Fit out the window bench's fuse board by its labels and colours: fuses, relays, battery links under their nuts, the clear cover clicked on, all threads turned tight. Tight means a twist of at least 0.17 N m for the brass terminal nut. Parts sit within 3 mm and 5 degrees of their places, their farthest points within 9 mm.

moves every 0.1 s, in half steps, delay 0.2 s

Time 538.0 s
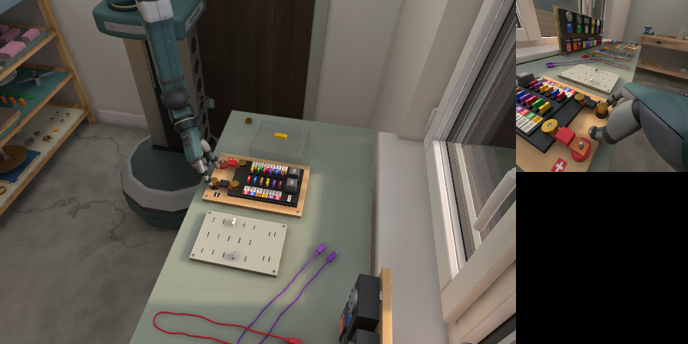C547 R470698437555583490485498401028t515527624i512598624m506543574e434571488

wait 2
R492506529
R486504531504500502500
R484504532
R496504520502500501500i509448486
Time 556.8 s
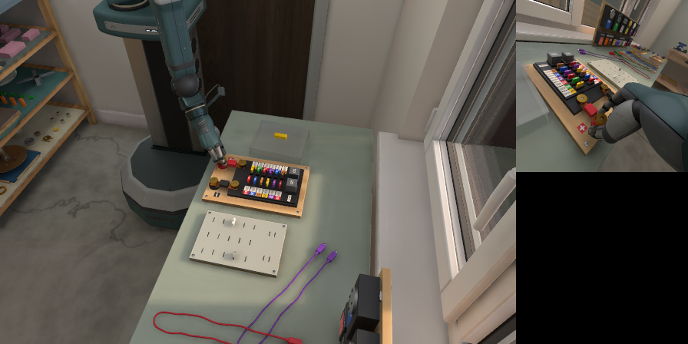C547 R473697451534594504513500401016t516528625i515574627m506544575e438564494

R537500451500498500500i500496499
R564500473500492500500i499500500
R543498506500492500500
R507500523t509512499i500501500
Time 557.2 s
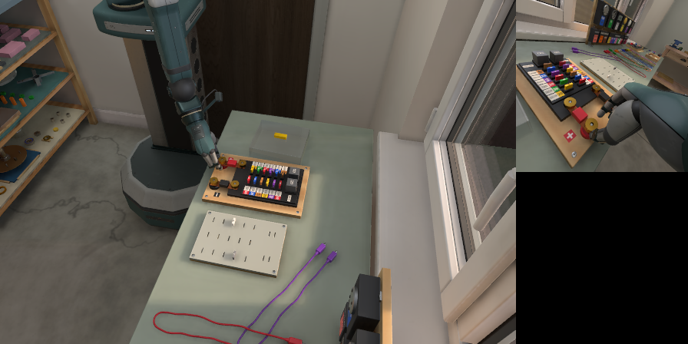C547 R474698444534594504511500401019t508520625i516565625m506544575e436565492

R480500522498502499500t504510498
R474498510498504499500t501503499
R484500502t499500500
hold
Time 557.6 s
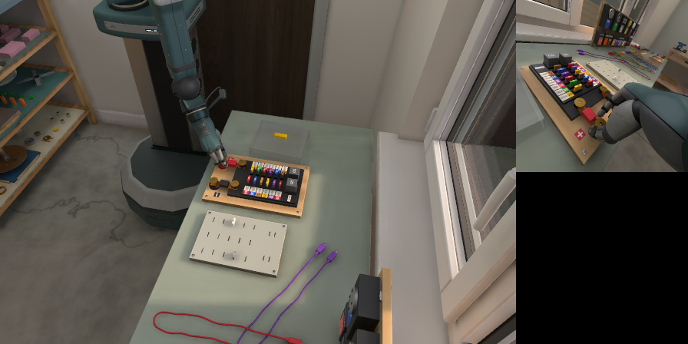C547 R475698448534594504513500401011t516529624i515566625m506544575e438565494

hold
Rt499500500
R503500499t499500500
R517498496500498500500
R529498498500496500500
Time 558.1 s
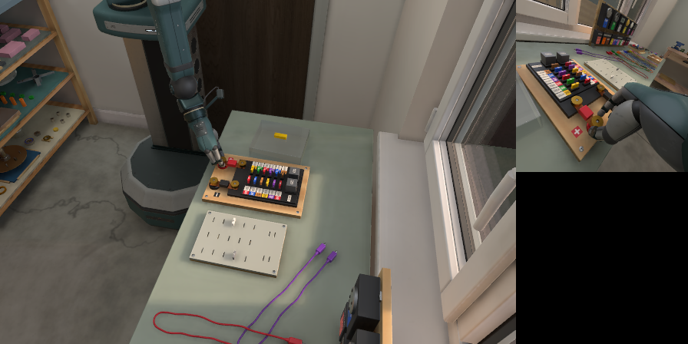C547 R474698448534594504512500401013t515527624i516566625m506544575e437564493

R523498512500496500500
R499500528
R460500531500504500500
R436502522502510501500
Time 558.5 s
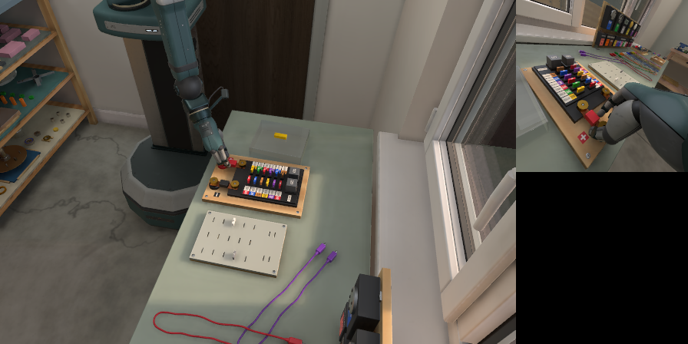C547 R478697448534594505514500401014t515527624i515568625m506544575e439565494

R454502484502510501500i500492499
R490502454502506501500i500488498
R537502451500498500500i500495499
R563500475500492500500i500500501
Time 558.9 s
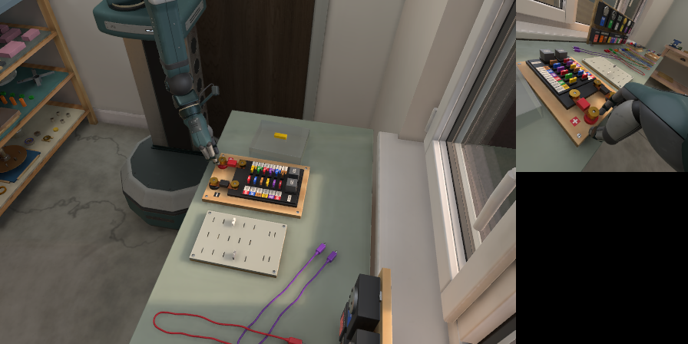C547 R469697450534594503510500400014t515527624i515569626m506544575e436563493

R547496516498490499500t505503500i500502501
R511498544498494499500t509511499
R460502546500502500500t504507499
R431500529500510500500t500502500
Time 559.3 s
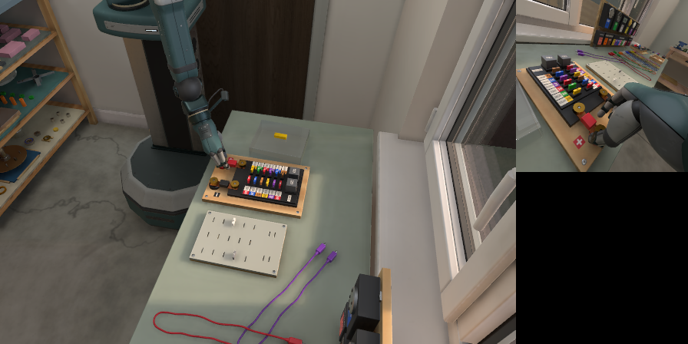C547 R478697446534594505514500401018t513522625i515566626m506544575e439565494

R453500488500510500500i500493498
R491502455502506501500i501489498
R537502451500498500500t500499500i500496499
R564500473500492500500i500499500
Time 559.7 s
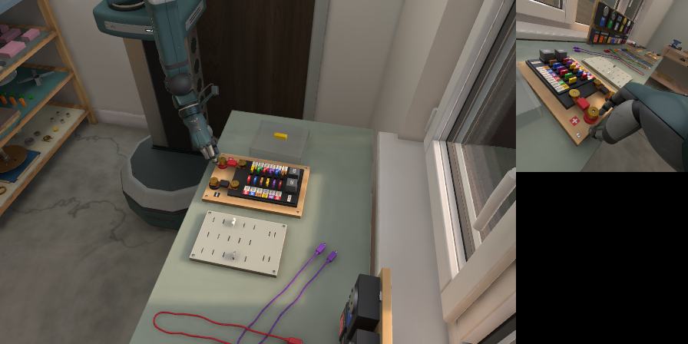C547 R469697450534594503510500400013t515528624i515569626m506544575e436563493

R548496515498490499500i500501501
R511498544498494499500t508511499i500501500
R459500548500502500500
R433500529500510500500t501502500
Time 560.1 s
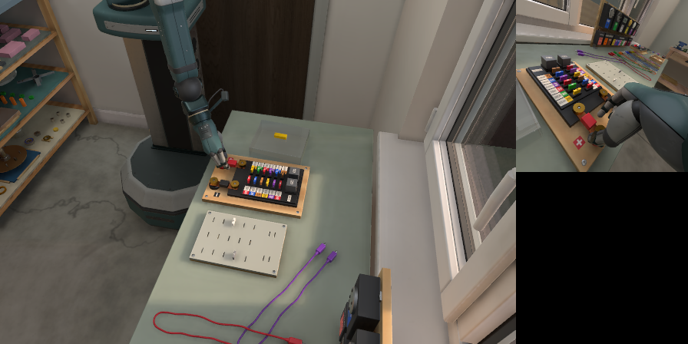C547 R478697446534594505514500401018t513522625i515566625m506544575e439565494

R454502486500510500500t499500500i500493499
R492502453502506501500i500489498
R537500451502498501500i500496499
R563498475500492500500i500499500
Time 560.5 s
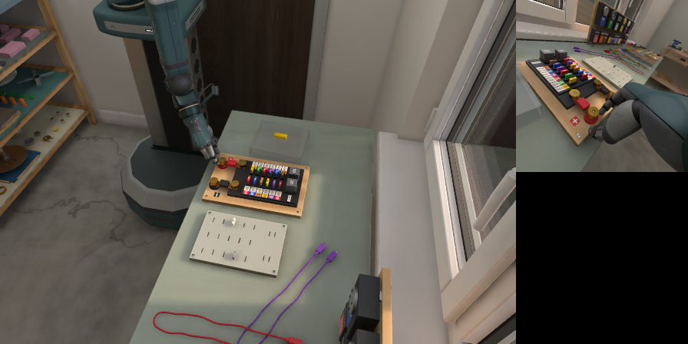C547 R469697450534594503510500400014t516528624i515569626m506544575e436563493

R547496516498490499500i500501501
R511500544498494499500t509511500
R460502546500502500500
R433500528500510500500t501502500
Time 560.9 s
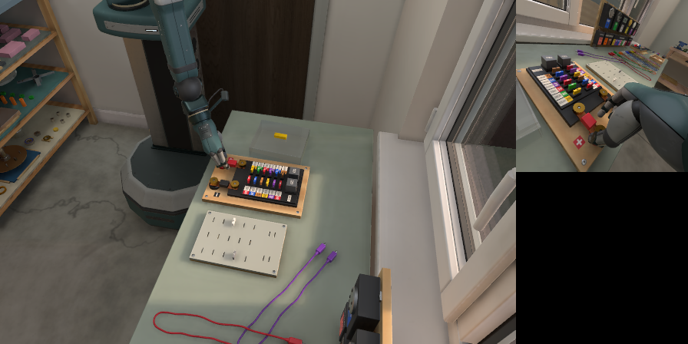C547 R478697446534594505514500401018t513522625i515566625m506544575e439565494

R453500488500510500500i500493499
R490502454500506500500t499499500i501489498
R537500451500498500500i500496499
R563500475500492500500i500500499
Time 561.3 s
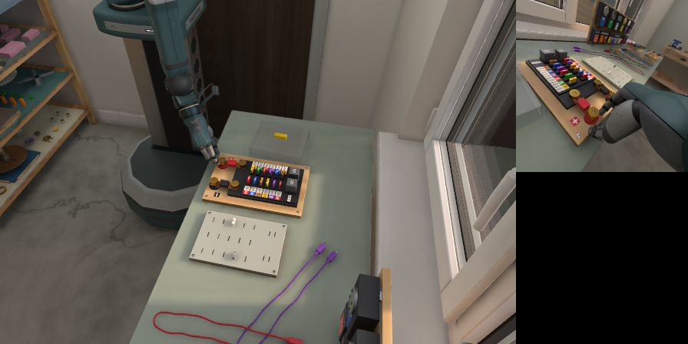C547 R469697450534594503510500400013t516528624i515569626m506544575e436563493

R547498516500490500500i499501500
R511500544498494499500t509511499i500501500
R460500546500502500500t504507499
R433498528500510500500t501502500
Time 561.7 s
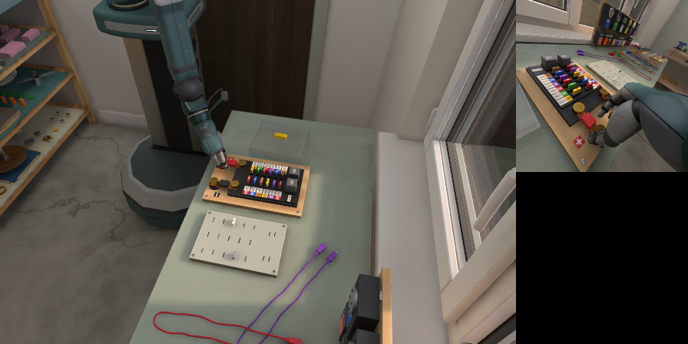C547 R478697446534594505514500401018t513522625i515565625m506544575e439565494

R454500486500510500500t499500500i500493499
R491502455502506501500i501489499
R537502451500498500500i500496500
R562500473499494497500i500499500
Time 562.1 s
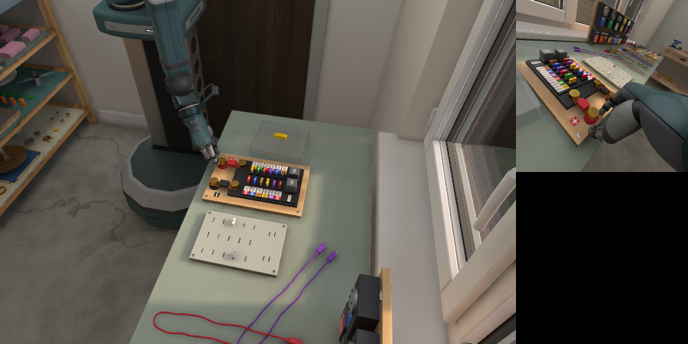C547 R469697450534594503510500400013t516528624i515568625m506544575e436563493

R543498497499504488500i499501500
R510500511502520477500t513511500
R482504521501526472500t507513499i500501500
R475504522499526471500i500501500
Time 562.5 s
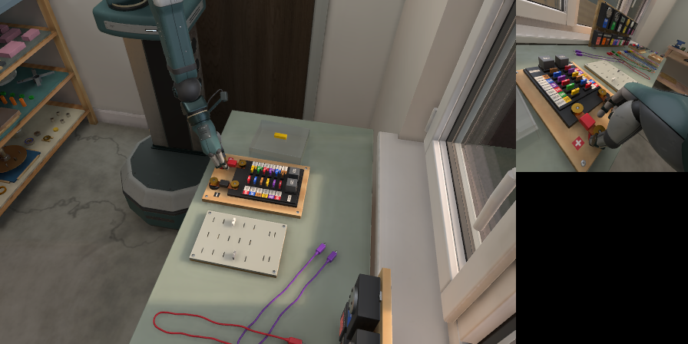C547 R478697445537593504510500400021t511518625i515565625m506544575e439566493

R485506513498524471500t500501500
R496508505499520473500t498499500
R497504501498512484500t498498500
R497502503
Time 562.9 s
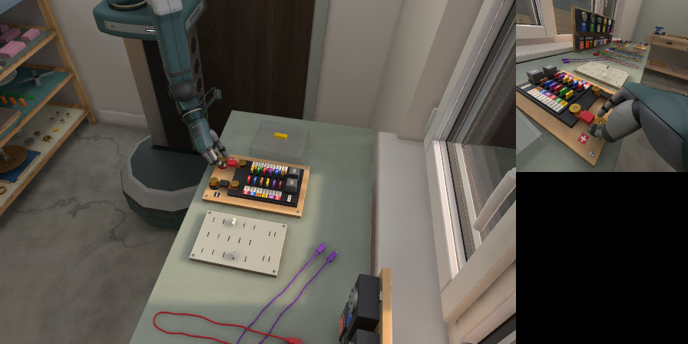C547 R475698448555583495491500400010t518530624i515566625m506544575e439569491

R500500509t499499500
R501500518500498500500
R499502532500496500500
R496504544500496500500
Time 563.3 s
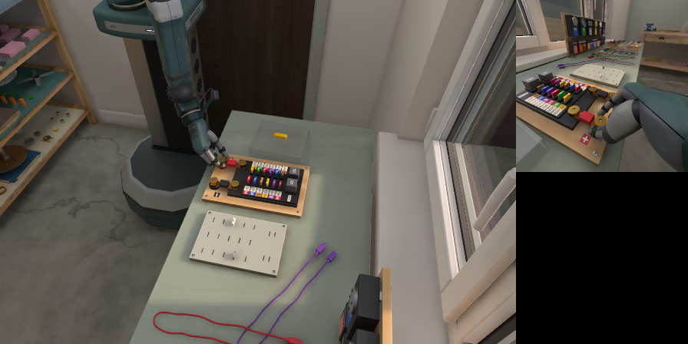C547 R475699449561579492486500401012t516528624i515566625m506544575e439572491

R494508554500494500500i500492499
R491510555i501482498
R488508543i501471497
R486508531i501459497
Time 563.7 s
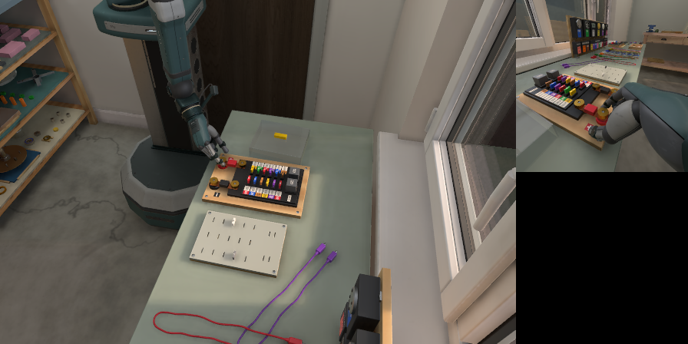C547 R475699455562578492489499401023t515528624i515589626m506544575e441572492

Ri502450495
R486506522i503444493
Ri505438489
Ri507435487
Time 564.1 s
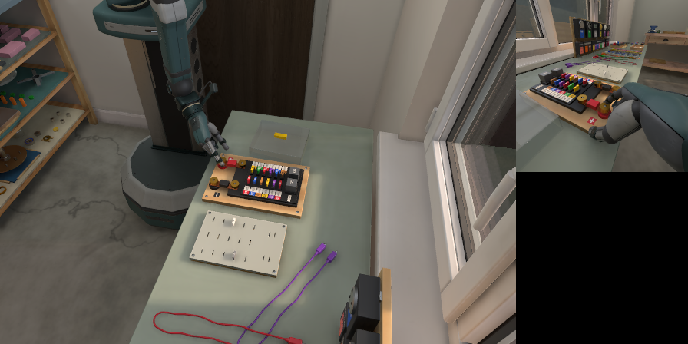C547 R475699458562578493490499401029t515527624i515600624m506544575e442572492

hold
hold
Ri509436488
hold
